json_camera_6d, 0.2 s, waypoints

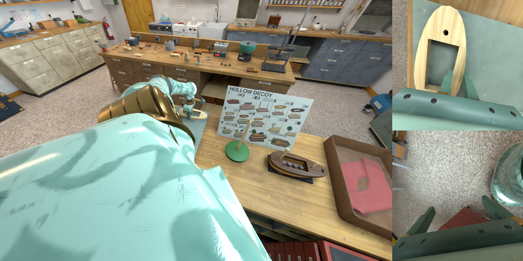R 105 798 293, -25 87 42, -25 -48 84, 110. L -44 -96 904, 0 66 75, -28 72 -64, 22. Base. Head 69 48. Camera 1483, 0 -66 -75
{"right": {"position": [0.105, 0.798, 0.293], "rotation": [-0.934, -0.110, -0.339, -0.249, -0.477, 0.843], "gripper": 0.110}, "left": {"position": [-0.044, -0.096, 0.904], "rotation": [0.960, 0.211, -0.182, -0.279, 0.716, -0.640], "gripper": 0.022}, "base": [0.000, 0.000, 0.000], "head": [1.207, 0.845]}

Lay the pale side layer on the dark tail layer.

{"right": {"position": [0.104, 0.798, 0.293], "rotation": [-0.934, -0.110, -0.339, -0.249, -0.477, 0.843], "gripper": 0.110}, "left": {"position": [-0.045, -0.113, 0.882], "rotation": [0.963, 0.199, -0.182, -0.270, 0.720, -0.640], "gripper": 0.000}, "base": [0.000, 0.000, 0.000], "head": [1.206, 0.846]}
